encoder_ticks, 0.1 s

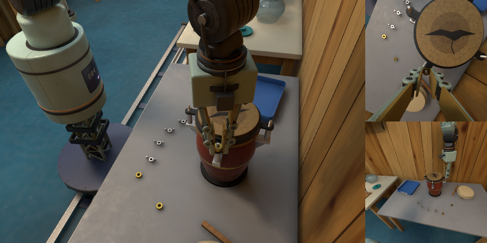R joints 35 41 101 0 38 45, 679 -448 952, 1 0 -100, 98 18 1, 20. Torso joints 143. Base. Camera 678 -870 1470, -13 68 -72, 99 13 -7
2443,2514,3195,2052,2477,2554,20,143,0,0,2048

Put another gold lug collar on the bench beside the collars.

2443,2508,3194,2052,2485,2554,12,143,0,0,2048
